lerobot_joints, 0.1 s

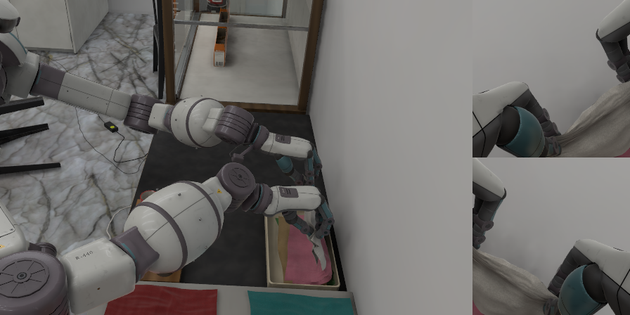R joints 117 67 -92 106 25 -52 76, 872 -397 174, 47 -9 -88, 87 -15 48, 0, tips 19 45 153, 26 64 154, 6 62 154. L joints 92 4 -56 83 10 -65 46, 916 -223 172, 45 -15 -88, -84 27 -48, 0, tips 23 -47 155, 31 -64 155, 6 -60 154. Torso joints 386. Base. Camera 483 -1104 927, 21 79 -58, 97 -22 5
{"right_j1.pos": 117.3, "right_j2.pos": 66.6, "right_j3.pos": -92.1, "right_j4.pos": 106.4, "right_j5.pos": 24.7, "right_j6.pos": -51.8, "right_j7.pos": 75.8, "right_grip.pos": 0, "right_thumb_x.pos": 19.4, "right_thumb_y.pos": 45.4, "right_thumb_z.pos": 152.6, "right_index_x.pos": 25.5, "right_index_y.pos": 64.2, "right_index_z.pos": 154.3, "right_middle_x.pos": 6.2, "right_middle_y.pos": 61.7, "right_middle_z.pos": 153.5, "left_j1.pos": 92.2, "left_j2.pos": 4.2, "left_j3.pos": -56.4, "left_j4.pos": 83.4, "left_j5.pos": 9.8, "left_j6.pos": -64.5, "left_j7.pos": 45.9, "left_grip.pos": 0, "left_thumb_x.pos": 22.8, "left_thumb_y.pos": -47.3, "left_thumb_z.pos": 154.6, "left_index_x.pos": 31.3, "left_index_y.pos": -63.6, "left_index_z.pos": 155.2, "left_middle_x.pos": 6.0, "left_middle_y.pos": -60.3, "left_middle_z.pos": 153.6, "t1.pos": 385.9, "forward.pos": 0.0, "left.pos": 0.0, "turn_left.pos": 0.0}

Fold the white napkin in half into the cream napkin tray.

{"right_j1.pos": 116.9, "right_j2.pos": 67.2, "right_j3.pos": -91.9, "right_j4.pos": 107.7, "right_j5.pos": 24.4, "right_j6.pos": -52.4, "right_j7.pos": 76.1, "right_grip.pos": 0, "right_thumb_x.pos": 24.1, "right_thumb_y.pos": 71.7, "right_thumb_z.pos": 142.6, "right_index_x.pos": 28.5, "right_index_y.pos": 46.0, "right_index_z.pos": 146.5, "right_middle_x.pos": 6.7, "right_middle_y.pos": 54.3, "right_middle_z.pos": 149.7, "left_j1.pos": 91.6, "left_j2.pos": 4.7, "left_j3.pos": -56.4, "left_j4.pos": 85.0, "left_j5.pos": 9.7, "left_j6.pos": -65.6, "left_j7.pos": 46.0, "left_grip.pos": 0, "left_thumb_x.pos": 24.9, "left_thumb_y.pos": -80.3, "left_thumb_z.pos": 140.8, "left_index_x.pos": 28.4, "left_index_y.pos": -42.7, "left_index_z.pos": 146.5, "left_middle_x.pos": 6.7, "left_middle_y.pos": -52.9, "left_middle_z.pos": 149.5, "t1.pos": 385.9, "forward.pos": 0.0, "left.pos": 0.0, "turn_left.pos": 0.0}
